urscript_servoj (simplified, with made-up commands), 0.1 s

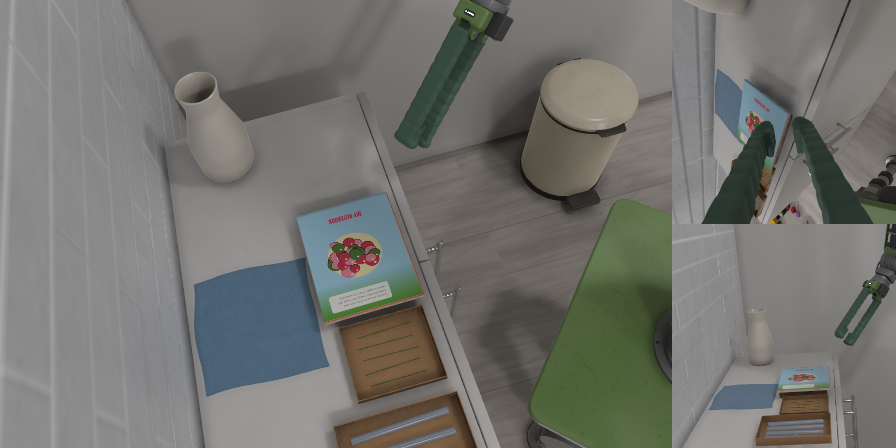R joints 21 65 97 -114 -49 114, 635 14 125, 17 67 -72, -18 -70 -69, 26. Torso joints 102. Camera 374 565 907, 32 -38 -87, -86 -50 -10
servoj([0.3733, 1.1288, 1.7009, -1.9892, -0.8517, 1.9900])
rq_move(208)
set_torso([0.102])

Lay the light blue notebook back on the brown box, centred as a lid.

halt
